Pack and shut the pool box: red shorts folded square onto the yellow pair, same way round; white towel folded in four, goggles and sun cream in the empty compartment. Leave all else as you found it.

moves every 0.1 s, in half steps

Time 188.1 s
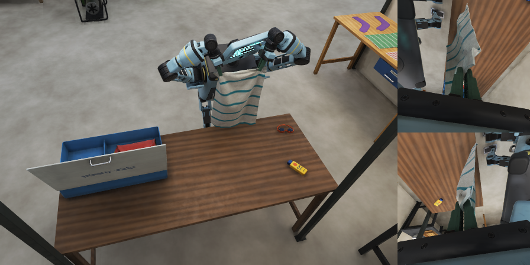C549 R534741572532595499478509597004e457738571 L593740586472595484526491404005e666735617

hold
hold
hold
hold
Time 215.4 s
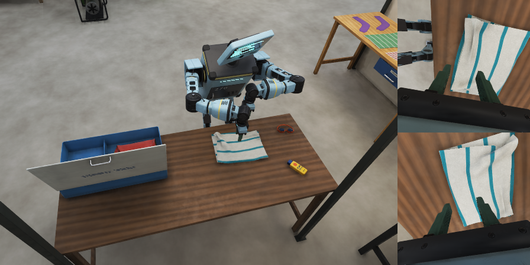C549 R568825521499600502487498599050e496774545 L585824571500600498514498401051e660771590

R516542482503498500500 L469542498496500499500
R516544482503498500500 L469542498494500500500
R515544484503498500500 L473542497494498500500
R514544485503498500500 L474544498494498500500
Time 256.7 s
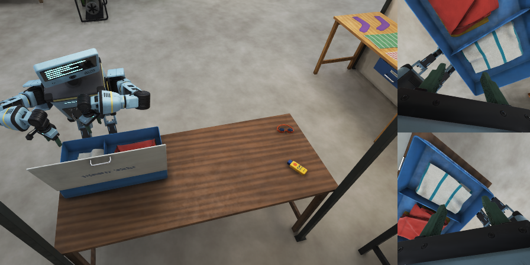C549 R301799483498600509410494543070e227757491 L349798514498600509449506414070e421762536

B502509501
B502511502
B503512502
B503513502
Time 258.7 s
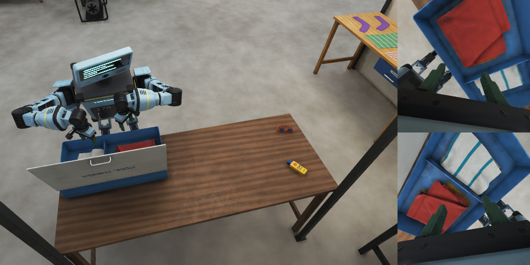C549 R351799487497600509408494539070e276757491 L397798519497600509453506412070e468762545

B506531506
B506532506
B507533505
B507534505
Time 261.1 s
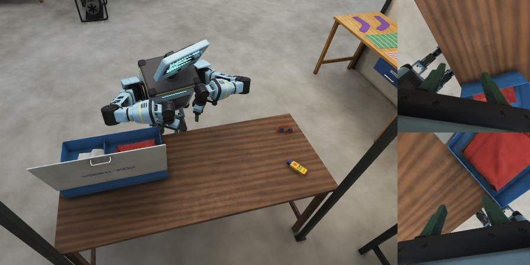C549 R463799504496600508404494528070e389757499 L506798542496600508464506407070e573762576

B509541507
B508541507
B508542507
B508542507
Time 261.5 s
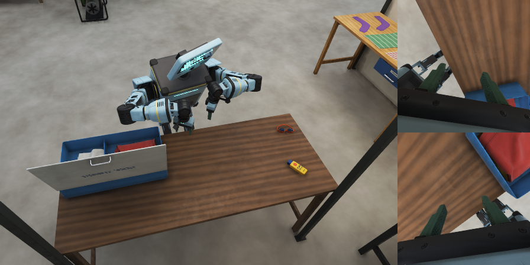C549 R484799509496600508404494526070e410757502 L525798547496600508466506406070e591762582

B509541507
B509541507
B508541507
B508541506
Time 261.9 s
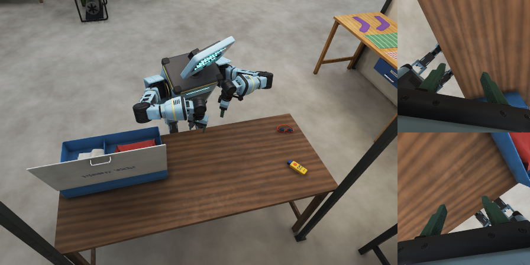C549 R504799513496600508403494524070e430757506 L545798553496600508468506406070e610762590

B508540506
B508540507
B508539507
B508539507
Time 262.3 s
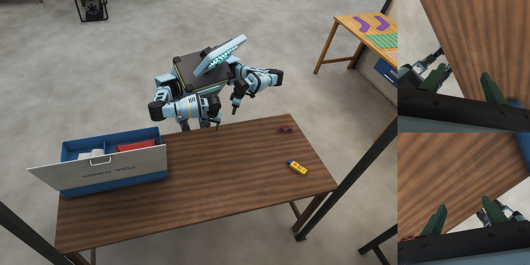C549 R523799519496600508403494522070e449757509 L563798559496600508470506405070e628762597

B508538506
B508538506
B507538506
L500500500 B507537507
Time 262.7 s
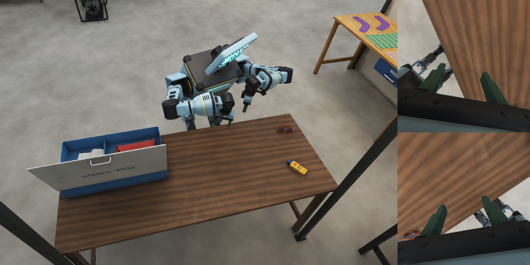C549 R542799524496600508402494520070e468757513 L581798565496600508472506404070e645762604

B507536506
B508535506
B507535506
B507534506
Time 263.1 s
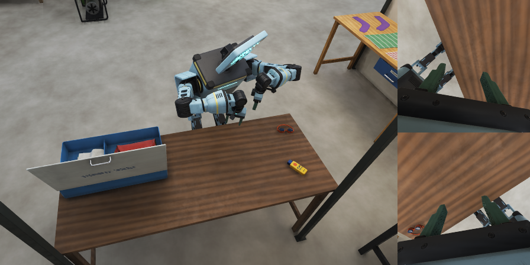C549 R559799529496600508402494518070e485757517 L597798571495600508473506404070e660762612

B507533505
B507533505
B506532505
B506531506
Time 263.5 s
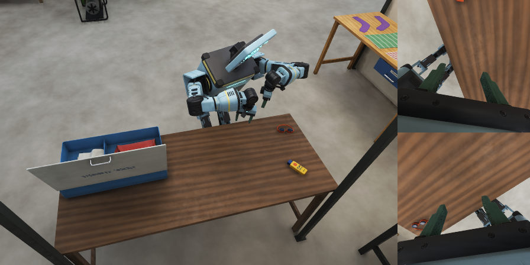C549 R574799534495600508402494516070e501757521 L612798577495600508475506403070e674762618

B506530505
B506529505
B506528505
B506527505
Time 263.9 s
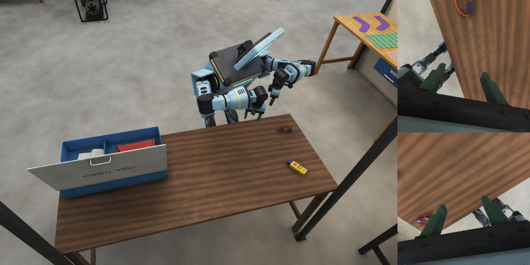C549 R588799539495600508401494515070e515757525 L626798582495600508476506403070e687762625

B505526504
B505525504
B505524504
B505523504
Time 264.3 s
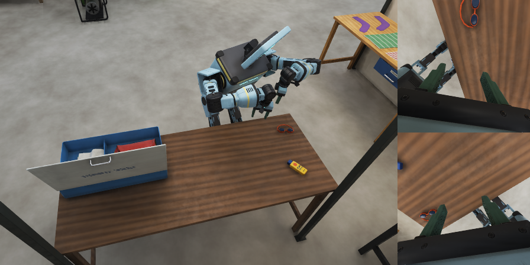C549 R600799544495600508401494514070e527757528 L637798587495600507478506403070e698762630

B504522504
B504521503
B504519503
B504518503
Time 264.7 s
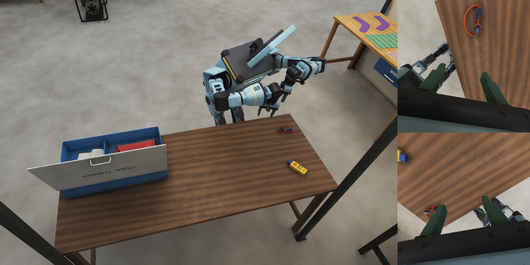C549 R610799548495600507401494513070e537757531 L646798591495600507479506403070e707762635

B504517503
B503516503
B503515503
B503514502
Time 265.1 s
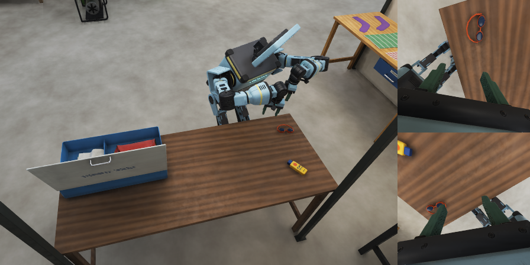C549 R618799550495600507401494512070e545757533 L654798595495600507480506402070e714762639

B503513502
B502511502
B502510502
B502508501
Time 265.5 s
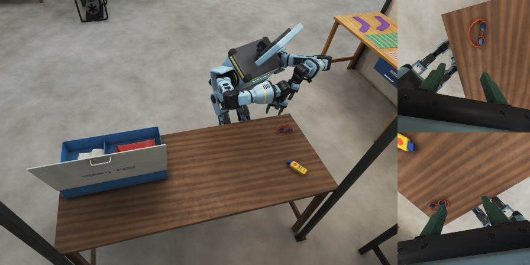C549 R623799553495600507401494511070e550757535 L659798597495600507480506402070e718762641

B501507501
B501506501
B501505501
B501504501
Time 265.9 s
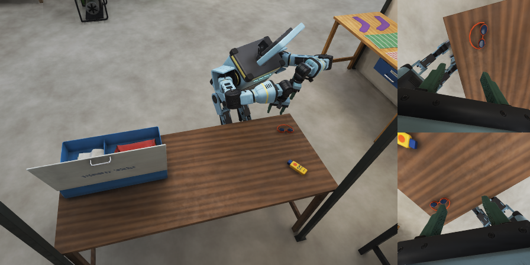C549 R626799554495600507401494511070e553757536 L661798598495600507480506402070e721762643

hold
hold
hold
R508512483496492499500 L498512490499494499500
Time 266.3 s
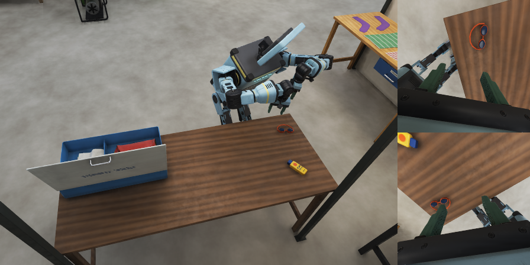C549 R626799554495600507401494511070e554757536 L662798598495600507480506402070e721762643

R518524465491482498500 L499526480499486499497
R522530458490480496500 L499532475499482499500
R522530458488480495500 L499532475499482499500
R522530458488480495500 L499532477497484497500
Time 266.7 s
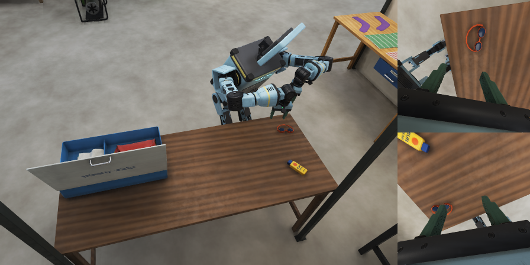C549 R631805546497600500400497497070e556760535 L661804594495600506492505400067e721765641

R522532458488478495503 L501534479497484497500
R524534459488480495500 L499534480497484497500
R525534458490480496500 L499534480497484497497
R525534461490480496500 L498536482497484497500
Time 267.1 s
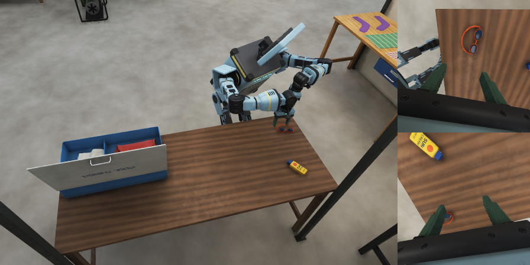C549 R636812537501600492402500482073e558765534 L661812589497600503504504400064e720768638

R527536462488480495500e510512498 L499538483499482499500
R527536462487480496500 L499538483499482499500e497508489
R527536459488480495500 L498538485497484497497
R525538461488480495500 L498538487497484497500
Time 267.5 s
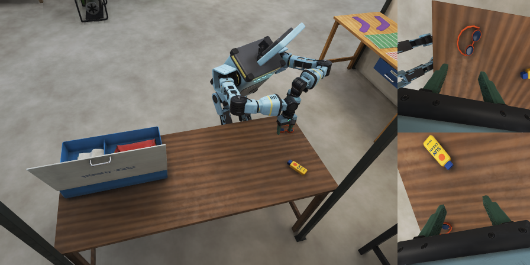C549 R642820528506599484406501467073e561768534 L661820585498600502517502402061e719770636

R525540461490480496500 L500540489499484499500
R530538462490478496500 L500540489499484499500
R530538462488480495500 L500540489497484497500
R528540463491482495500 L500542492497486497500
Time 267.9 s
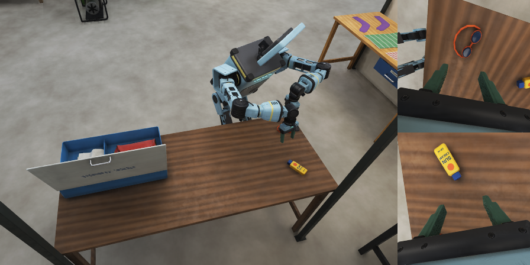C549 R648828520512597478412500453073e564773533 L661829583499600500529501404061e718774634

R528542463493484496500 L498542493499488499497
R531544463493486496500 L498544493500490500500
R531546463494486495500 L498546493500490500500
R531546463496486496500 L498548496500490500500
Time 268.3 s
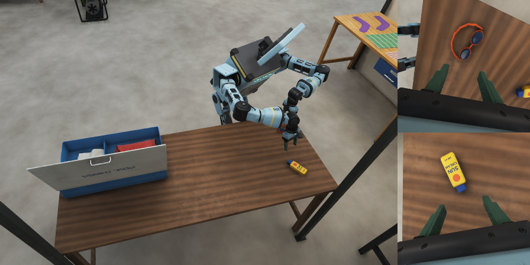C549 R654838512517595476418500443073e568779533 L661838581500600500537500407058e718779633

R533548465496484496500 L498548496500492500497
R534548466494484495500 L500548494500492500500
R533550465494486495500 L498552496500492500500e495522493
R533552465493486496500 L497552497499492499500
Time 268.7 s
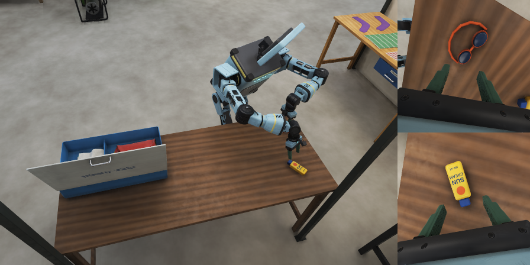C549 R661848504523594475425501434073e574786534 L660849580500600500543500410055e717785631

R533550468493486496500 L499550499500492500500
R520528481 L500530500500494500500
R507508493499498499500
hold
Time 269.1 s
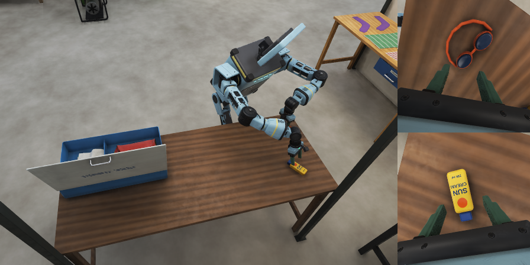C549 R666855499526593473429500429073e578791536 L660856580500600500547500412055e717788631

hold
R507512498 L503512500500500500495
R514522494 L507524501500500500492
R514528494 L507530501
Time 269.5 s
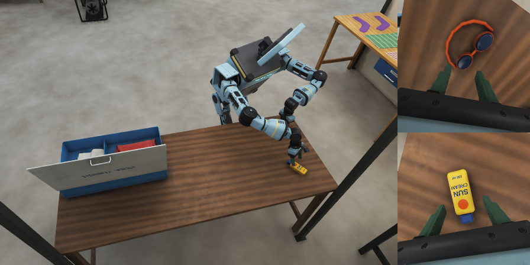C549 R667857499526593473429500429073e580793537 L661858580500600500547500412047e717790631

R511526494 L504530501
R507528495 L501530501
R505528494 L500528500
R504530496 L500528500
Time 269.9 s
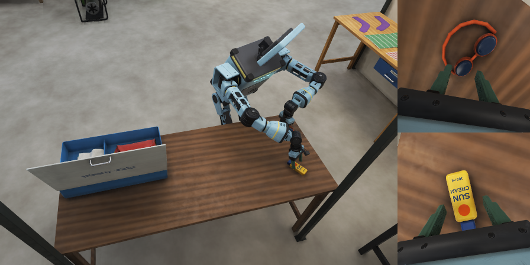C549 R669863498526593473429500429073e584796539 L661865580500600500547500412047e717793631

R504530498 L500530500
R504530498 L500530500
R501530499 L499528501
R500518500 L500518500
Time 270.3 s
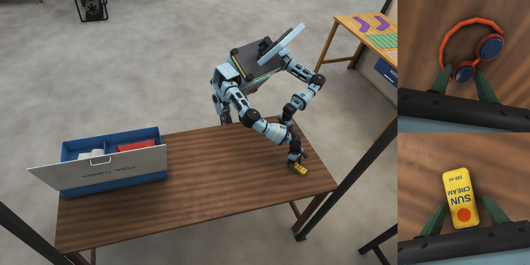C549 R670870497526593474429500429073e586800540 L661871580500600500547500412047e716797631

hold
R500500500
L500500500
R500500500500500500496 L500500500500500500496
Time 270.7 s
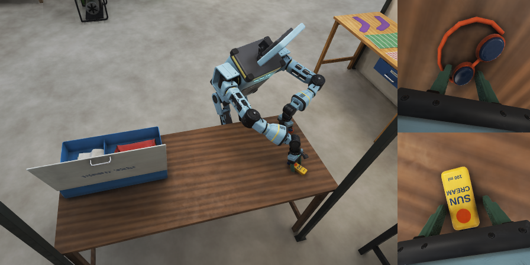C549 R670871497527593473429500429073e586801541 L661872580500600500547500412047e716798631

R500500500
R500500500500500500496 L500500500500500500496
R500500500500500500496 L500500500500500500496
R500500500500500500496
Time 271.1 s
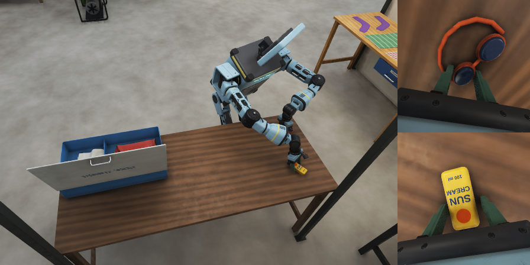C549 R670871497527593473429500429065e586801541 L661872580500600500547500412040e716798631

R500500500500500500496 L500500500500500500496
R500500500500500500496
R500500500500500500496 L500498500500500500496
R500500500500500500496
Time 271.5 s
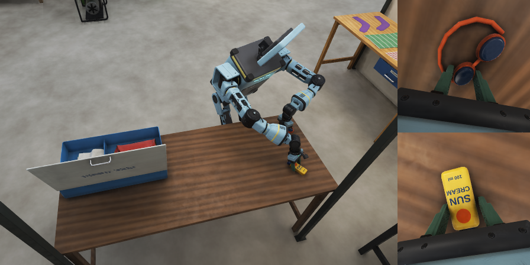C549 R670871497527593473429500429057e586801541 L661872580500600500547500412040e716797631

R500500500500500500496 L500500500
R500500500500500500496
R500500500500500500496
R500500500500500500496
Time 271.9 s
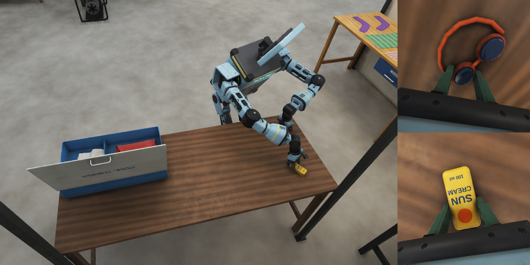C549 R670871497527593473429500429050e586801541 L661872580500600500547500412040e716798631

hold
R500500500500500500496
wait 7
R499480501 L500488500
R497460503 L500476500
R494448503500502500500 L500472500
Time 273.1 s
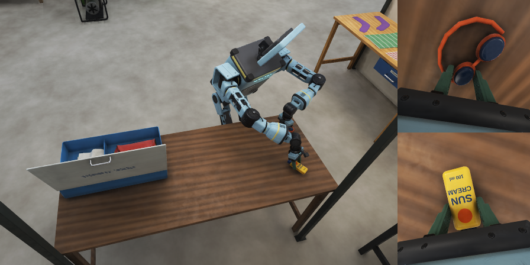C549 R669865497526593473429500430050e585798539 L661869580500600500547500412040e716796631

R493450505 L500472500
R493452505 L500472500
R492458506500502500500 L500474500e501476499
R492462509 L500474500e501480501
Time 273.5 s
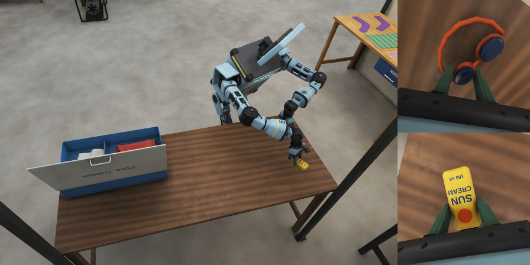C549 R668856499526593473428500431050e581792537 L661863580500600500547500412040e717792631

R489466509500502500500 L500474500e503484503
R489468509500502500500 L500474500
R488472510 L500474500
R486468509500504500500 L500472500
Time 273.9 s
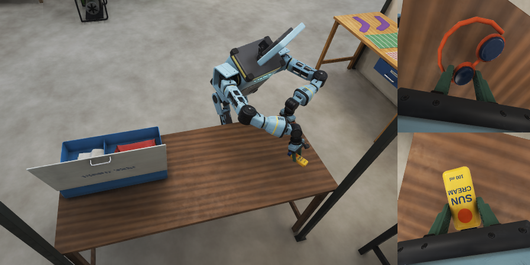C549 R665849501526593472427500432050e577788536 L661857580500600500547500412040e717789631

R485468511 L500474500
R482470513501504499500 L500474500500498500500
R482470513 L499474501
R479470514500502500500e476474494 L499474501500498500500
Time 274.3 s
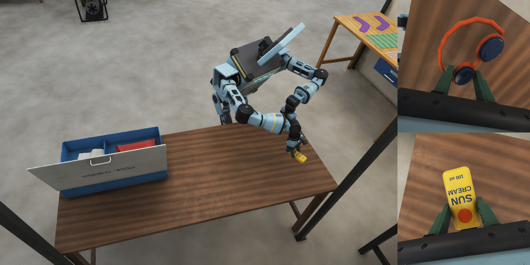C549 R661842503525593472425500433050e572784534 L661852580500600500548500412040e717786632

R479470516500502500500 L499474501500498500500
R477470517500504500500 L499474501500498500500
R475472518 L497474500500498500500
R472472518501504501500 L496474502500498500500
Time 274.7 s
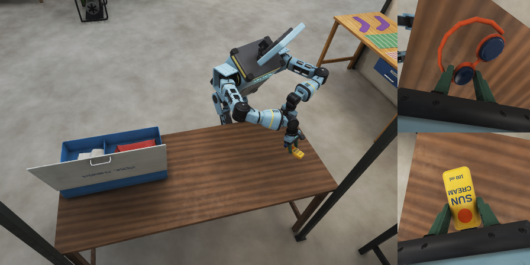C549 R656836507525593471424500435050e567779533 L661846581500600500549500413039e718783632

R472474518 L496474504500498500500
R471474520500502500500 L497474503500498500500
R468476523500502500500 L496472502500498500500
R468476523500504500500 L494474503500498500500
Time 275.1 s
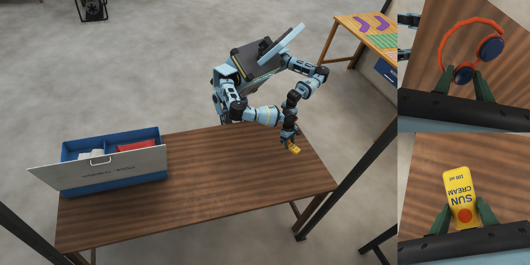C549 R649831512524593471423500437050e560776532 L660840581500600500550500414039e718781632

R467476521 L494474503500498500500
R466478523500502500500 L494474503500498500500
R463478526500504500500 L494474503500498500500
R463480526 L493476505500498500500
